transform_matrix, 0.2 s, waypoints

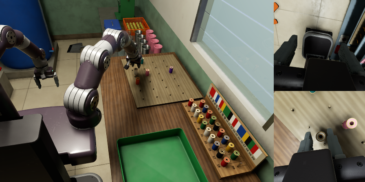R 585 -519 96, 42 -26 -87, -53 -85 0, 34. L 515 51 55, 0 0 -100, 0 -100 0, 94. Base. Camera -461 -263 862, 71 -18 -68, -21 -98 5
right matrix: 0.737 -0.530 0.420 0.585 -0.462 -0.848 -0.259 -0.519 0.493 -0.003 -0.870 0.096; gripper: 0.034
left matrix: 1.000 0.000 -0.001 0.515 0.000 -1.000 0.000 0.051 -0.001 0.000 -1.000 0.055; gripper: 0.094
base: 0.000 0.000 0.000

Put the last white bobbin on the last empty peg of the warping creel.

right matrix: 0.737 -0.529 0.420 0.585 -0.462 -0.848 -0.258 -0.520 0.493 -0.003 -0.870 0.085
left matrix: 1.000 0.000 0.000 0.515 0.000 -1.000 0.001 0.051 0.000 -0.001 -1.000 0.055
